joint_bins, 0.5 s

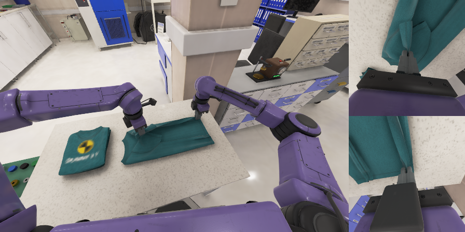R joints 83 42 99 93 -56 -116 -10, 536 -176 32, 0 0 -100, 98 18 0, 4. L joints 122 39 63 115 84 91 -22, 432 121 79, 0 1 -100, -89 -46 0, 4. Torso joints 628. Base. Head -5 50. Camera 127 -7 539, 64 -6 -77, -9 -100 0

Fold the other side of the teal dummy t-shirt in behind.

126 131 127 133 125 131 128 0 118 130 124 144 116 114 185 0 128 128 128 128 128 128
